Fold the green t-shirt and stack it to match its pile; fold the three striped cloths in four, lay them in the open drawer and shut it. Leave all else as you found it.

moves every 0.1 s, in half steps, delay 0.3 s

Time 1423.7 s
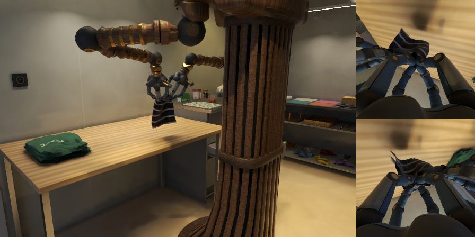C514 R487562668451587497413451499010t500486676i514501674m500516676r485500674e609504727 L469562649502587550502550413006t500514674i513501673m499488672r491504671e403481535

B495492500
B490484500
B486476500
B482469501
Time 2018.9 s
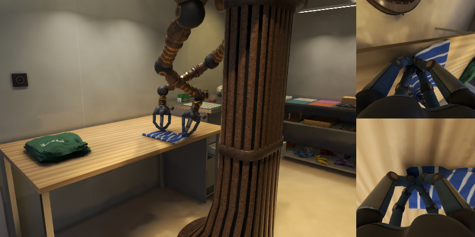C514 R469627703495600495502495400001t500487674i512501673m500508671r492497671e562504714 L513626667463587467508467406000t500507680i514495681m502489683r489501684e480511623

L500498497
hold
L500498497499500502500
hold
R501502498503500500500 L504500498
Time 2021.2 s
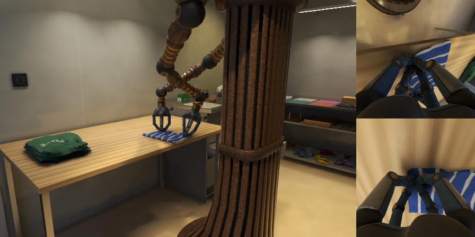C514 R470629703500600500502500400001t500487674i512500673m500507670r492497671e559504712 L514627668463586466508467406000t500507680i514495681m502489683r489501684e482512624

Rt500519488i473500481m500478484r523503483 Lt500506499i499505497m498498496r497498493
R504506501t500517488i475500482m500479485r522503484 Lt500502499i496504497m498501497r501498493
R504506501t500512493i482499489m500486492r515503491 L503498500t500507498i501504496m499495496r496498492
R504506501t500499499i499499499m500503502r498503501 L504498501t500504499i499503497m499497498r498498495
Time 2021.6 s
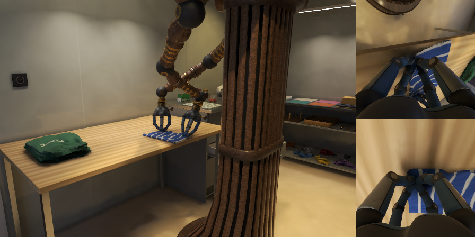C514 R470629704500600500502500400001t500487674i511500673m500507670r492497671e559504712 L514627668463586466508467406002t500510679i514497681m501488681r487502683e482512624

R504504501t500490504i512499506m500516508r486503507 L505498503t500509499i505503496m499490498r492498496
R504504501t500490504i513499506m500518508r485503507 L508498506t500506500i506500499m499493501r494499501
Rt500486504i518500506m500522508r484502506 L508498506t500509501i511499501m500490502r491500504
R503500500t500489503i513499504m500513504r490500503 L508498506i509498503
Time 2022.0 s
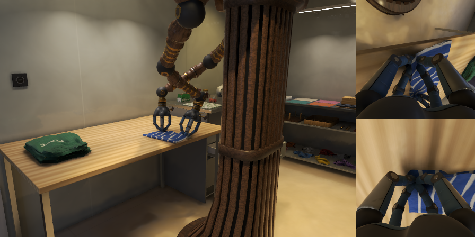C514 R471629704500600500502500400003t500485675i512500673m500508671r491497672e559504713 L514627668463586466508467406010t500516678i514501678m500486677r485500675e483512624

R502502501t500485502i517500503m500514502r486500502 L508498506t500507501i510499502m501491502r492501503
R502504501t500490502i513499503m500510502r489500502 L508498506
R503504500t500490501i518499503m500515502r484500502 L508498506
R504504501t500494501i516498503m500513502r486499502 L510500507
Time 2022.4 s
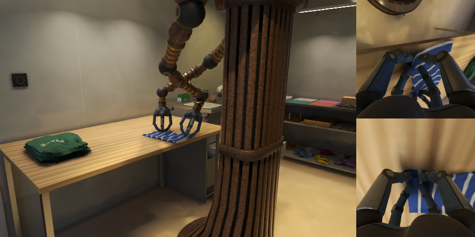C514 R471629705500600500502500400031t500474678i523501677m500525678r478500678e560504713 L516627670463586466508467406029t500525679i523501678m499476678r476499677e485512625

R503504502t500491501i518498503m500516502r484499502 L510500507
R503504502m500510501r487499502 L508498506
Rt500492501r489499502
Rt500504499i497500499m501496499r502499500
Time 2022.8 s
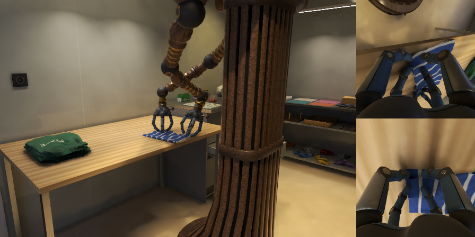C514 R471629705500600500502500400049t500466678i534500678m500535678r467500677e560504713 L518627672463586466508467406039t500529679i529500679m500470679r471500679e489512626

Rt500514495i482500493m501482493r518499494 L500498497
Rt500525489i467500484m501467484r533499485
Rt500527485i462500478m501462478r538500478
Rt500515493i479500489m500479489r522500488
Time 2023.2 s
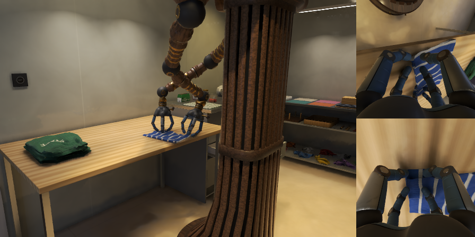C514 R472629706500600500502500400056t500463678i539500678m499538678r461501678e560504713 L519627673463586466508467406040t500529679i530500679m500470679r470500679e490512626

Rt500501502i498500502m500498503r502500502
Rt500495506i505499506m499508508r493502507
R501498496t500494505i508499506m499510508r490502507
Rt500494505i508500506m500510507r491501507
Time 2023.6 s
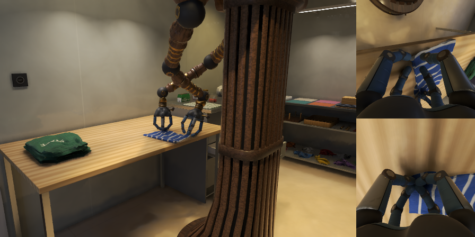C514 R472630706500600500502500400004t500486668i512501666m501509664r489498665e560504713 L519627673463586466508467406040t500529679i530500679m500470679r470500679e490512626

Rt500495503i507500505m500508505r492500505
R500498497t500496503i506500504m500506504r494500504
Rm500505503r495500503
Rt500498502i504500502m500505503r495500503
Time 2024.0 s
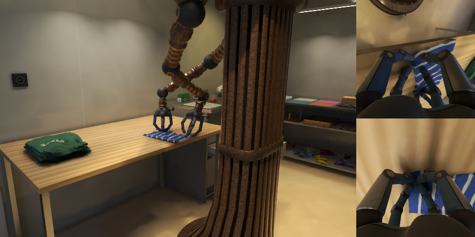C514 R472630706500600500502500400021t500479675i520500674m500519674r480500674e560504713 L519627673463586466508467406040t500529679i530500679m500470679r470500679e490512626

hold
R500496497t500498501i503500502r496500502 L503498500
R501490496m500504502r496500502 L508496506
R501482498 L514494512e527492510
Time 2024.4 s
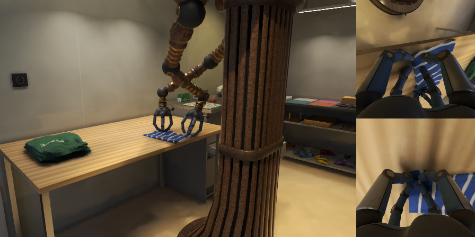C514 R472630706500600500502500400026t500477677i524500676m500522676r477500676e560504713 L519627673463586466508467406040t500529679i530500679m500470679r470500679e490512626

R501478498 L517492514
R501474496i501500500m500502500r498500500e495484507 L511486513502500497500t500503500i503500500m500498500r497500500
R501472496t500496501i504500501m500505501r496500501 L498474503507500493500
R498468496t500495501i505500501r496500501 L483466500513500489500t500504500i504500500m500496500r496500500
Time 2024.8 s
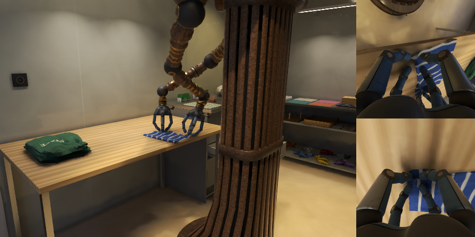C514 R472628706500600500502500400031t500475678i526500678m500526678r474500678e561503714 L521626675463586466508467406040t500529679i530500679m500470679r470500679e493511627

R496468495t500488501i510500501m500510501r490500501 L477464498512500486500t500503500i503500500m500496500r496500500
R498468496t500495500i504500500m500504500r496500500 L480462498511500488500t500504500i504500500m500496500r496500500
R501468496t500492500i507500500m500507500r493500500 L482462497511500488500t500504500i504500500m500496500r496500500e433478487
R501468498t500498500i503500500m500502500r498500500 L484462498511500488500i504500500m500496500r496500500
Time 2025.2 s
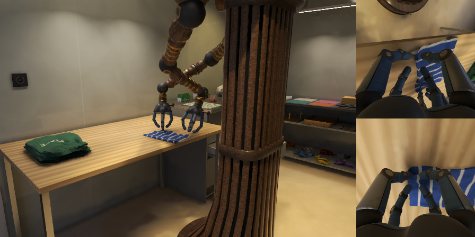C514 R472621706499600500502500400040t500471679i530500679m500530679r470500679e562499716 L520621677468590472506472404046t500533679i533500679m500467679r467500679e485508627

R500468497t500495500i505500500m500505500r495500500 L483460500511500488500t500504500i504500500m500496500r496500500
R499470494 L479466495511500488500i504500500m500496500r496500500
R497476493t500497500i504500500m500504500r496500500 L472476488509500491500t500503500
R496480492t500497500i504500500m500504500r496500500e487488501 L467484481506500492500t500503500i503500500m500497500r497500500
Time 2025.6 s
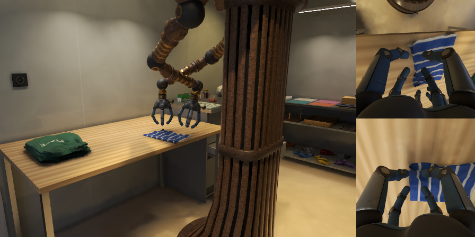C514 R471614705499600500502500400054t500463679i537500679m500536679r464500679e563496718 L516612678476595481504481402055t500537679i537500679m500463679r463500679e469504623

R495482489 L469488478504500491500
R495484489t500497500i503500500m500503500r497500500 L469486478506500492500t500502500i503500500m500497500r497500500
R497484490 L469486478506500492500r498500500e453494466
R497482490t500498500i502500500m500502500r498500500 L468486480505500493500t500502500i503500500m500497500r498500500e455492466
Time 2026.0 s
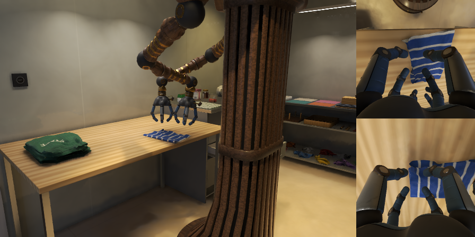C514 R471609704500600500502500400062t500459679i541500679m500541679r459500679e563492719 L510608676483598487502487401062t500541679i541500679m500459679r459500679e455502616

R496482492 L467486477505500493500e458494466
R497482490t500498500i502500500m500502500r498500500 L467486477506500492500t500503500i502500500m500498500r498500500
R497482490m500502500 L468486480506498492500t500502500r498500500
R495482489t500498500i503500500m500503500r497500500 L468486480506498492500t500502500i502500500m500498500r497500500
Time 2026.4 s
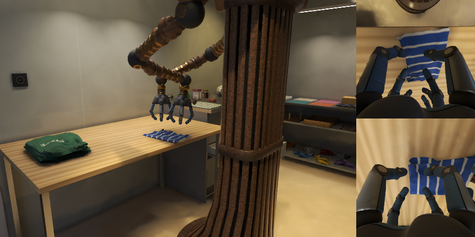C514 R470606703499600500502500400067t500456679i544500679m500543679r457500679e563490720 L503605671489599491502491400067t500543679i544500679m500456679r457500679e444500608

R495484489i502500500 L468486480506500492500
R497484490t500498500i502500500m500502500r497500500 L467486477505500493500t500502500i502500500m500497500r497500500
R496482492 L467486477505500493500e464492457
R496484492i501500500m500501500 L474488481505500493500r499500500e471492465
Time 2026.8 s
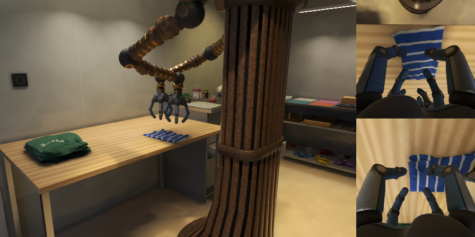C514 R469603701500600500502500400071t500455679i545500679m500545679r455500679e562489720 L497602668495600496502496400071t500546679i545500679m500455679r455500679e434500598

L487494491
hold
L501500498500500500500
hold
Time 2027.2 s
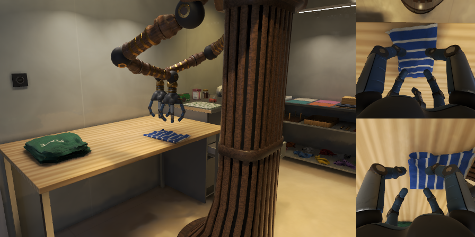C514 R468599700500600500502500400075t500453679i547500679m500547679r452500679e562487721 L490600664500600500502500400075t500547679i547500679m500452679r452500679e426498588

hold
R517496504500512500500 L495510504t500502500i502500500m500499500r499500500
R531496512500524500500 L490520510t500503500i503500500m500498500r498500500
R537496517500526500500 L491524513
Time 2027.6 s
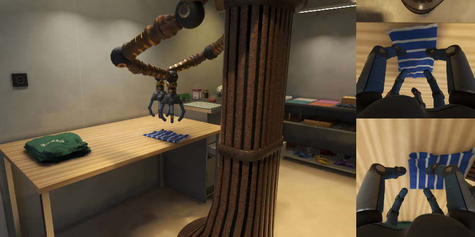C514 R468599700500600500502500400075t500453679i547500679m500548679r452500679e562487721 L490600664500600500502500400076t500547679i547500679m500452679r452500679e426498587

R537496517500526500500e529498508 L491524513t500502500i502500500m500498500r498500500
R536498515500526500500 L491524513i502500500r498500500
R534496514500526500500 L489524512t500502500i502500500m500498500r497500500
R535496513501526498500 L489526512
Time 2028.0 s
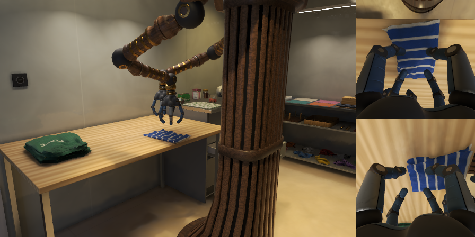C514 R474599703500600500485500401075t500453679i547500679m500548679r452500679e568488723 L488604666500600499502499400080t500550679i550500679m500450679r451500679e427500588

R535496513501524498500 L489524512t500502500i502500500m500498500r498500500
R536498515500524500500 L489524512i502500500m500498500r498500500e510506510
R536496515500526500500 L489524512t500502500i502500500m500498500r498500500
R537496514498526499500 L489524512t500502500i502500500m500498500r498500500
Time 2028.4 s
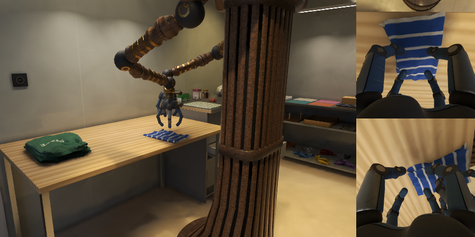C514 R482598707500600500465500406075t500453679i547500679m500548679r452500679e576487725 L486610670500600499502499400084t500552679i552500679m500448679r448500679e430503589

R535496513498526499500 L490522510
R534496507500528500500e528502502 L494520505
R533496502500530500500 L498516499
R533496502501530498500 L501514496
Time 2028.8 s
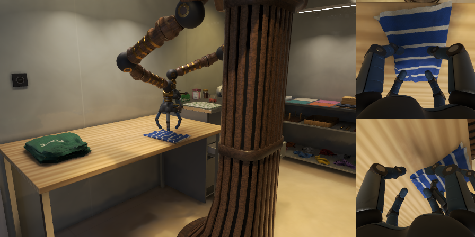C514 R490598711500600500447500415075t500453679i547500679m500548679r452500679e585489726 L483616673500600499502499400088t500554679i554500679m500446679r446500679e432505591

R534496500501530498500 L500514497
R536498501500532500500 L500516497
R536498501500532500500 L502516497
R534496500500530500500 L502516497
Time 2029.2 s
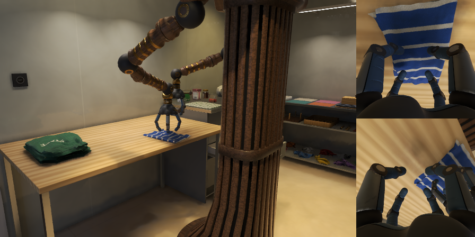C514 R498597712500600500429500430075t500453679i547500679m500548679r452500679e593489726 L483620674500600500502500400089t500555679i554500679m500446679r445500679e434507592

R534494500500530500500e527504497 L500516497
R533496502500530500500 L500514497
R532496500500528500500 L500512497
R520498499500518497500 L500508497e505500506
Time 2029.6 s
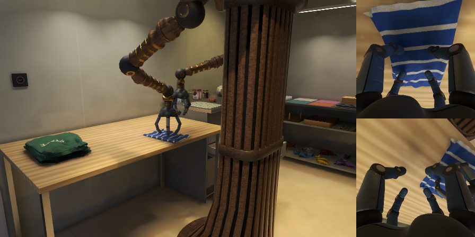C514 R506597713499600500414500449075t500453679i547500679m500548679r452500679e603492725 L483624674500600500502500400089t500555679i554500679m500446679r445500679e435509592

R507498497
R498498496500500500500
hold
hold
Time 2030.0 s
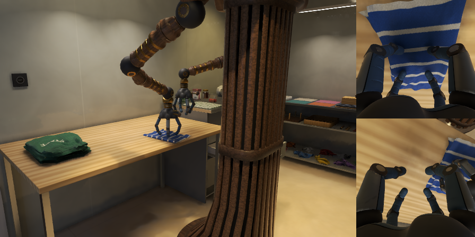C514 R511597714500600500406500465075t500453679i547500679m500548679r452500679e609493724 L483627674500600500502500400089t500555679i554500679m500446679r445500679e437510592

L501502498
L501506498
hold
hold
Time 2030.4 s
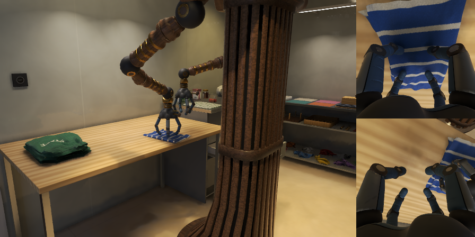C514 R511597714500600500406500465075t500453679i547500679m500548679r452500679e609493724 L483627674500600500502500400089t500555679i554500679m500446679r445500679e437510592

hold
L500504497
L500506497
L501504496
hold
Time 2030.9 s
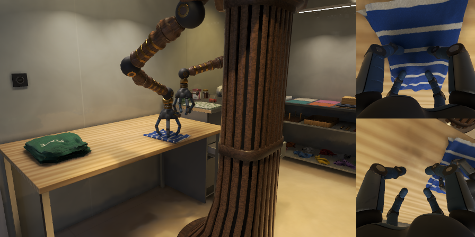C514 R511597714500600500407500464075t500453679i547500679m500548679r452500679e609493724 L483628674500600500502500400089t500555679i554500679m500446679r445500679e437510592

hold
L500502497m500500499
L500506497
L500506497
Li500499500m499499500
